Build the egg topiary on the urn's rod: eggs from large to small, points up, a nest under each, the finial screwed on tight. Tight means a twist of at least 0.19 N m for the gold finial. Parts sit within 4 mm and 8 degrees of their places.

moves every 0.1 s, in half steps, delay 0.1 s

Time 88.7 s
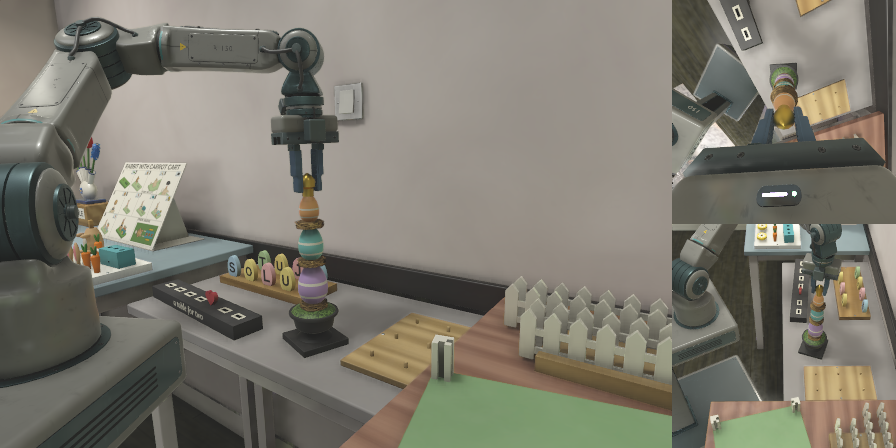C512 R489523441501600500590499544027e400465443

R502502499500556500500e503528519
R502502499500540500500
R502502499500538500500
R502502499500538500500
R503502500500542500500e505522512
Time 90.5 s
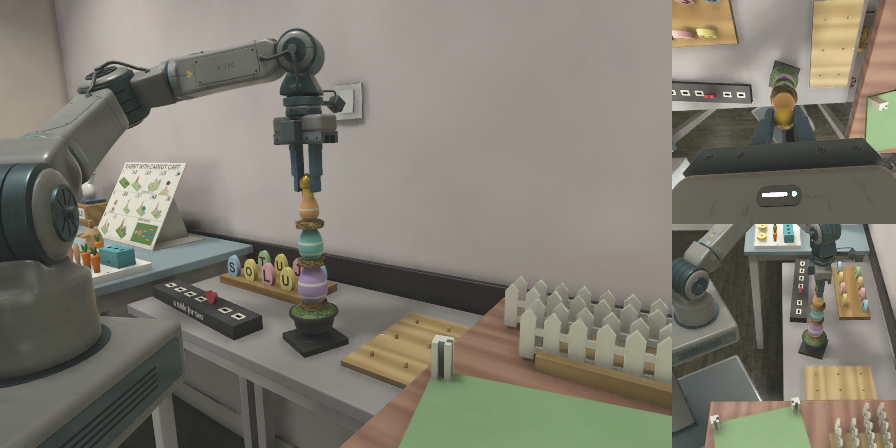C512 R489523441501600500585499447037e401478451

R499500498500384500500e494450471
R499498498500384500500
R500500500500384500500e498448466
R500500500500384500500
R500500500500384500500e501448460
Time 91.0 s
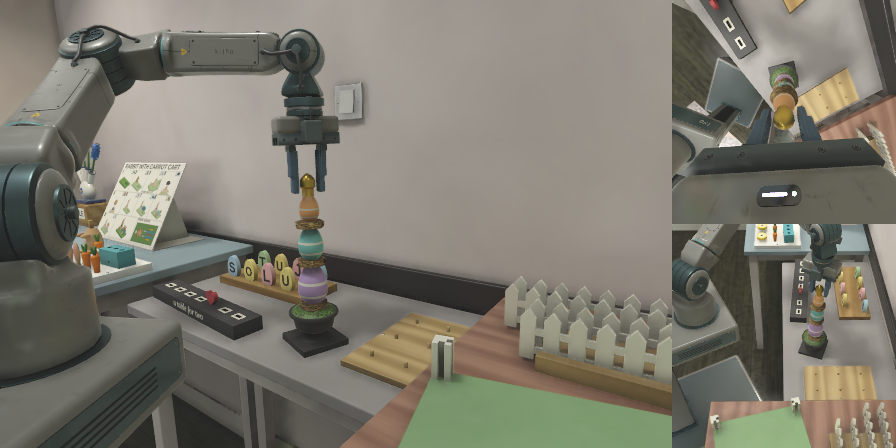C512 R489524441500600500588500547037e400464443

R500498500500384500500
R500498500500384500500e506448454
R500498500502384499500
R498500501502386499500
R500500500499386498500e515452449
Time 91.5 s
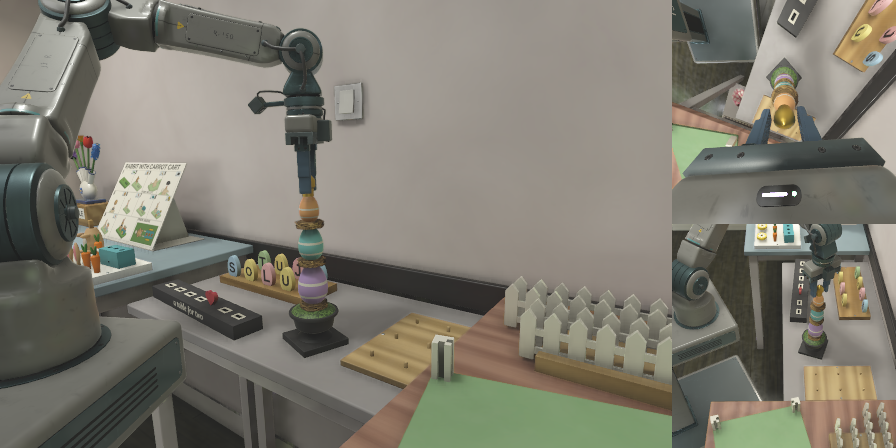C512 R489523441500600500503500600037e402450431

R500500500499384498500
R500500500500384500500e523460450
R500498500500384500500
R500498500500384500500
R500498500500384500500e526472450
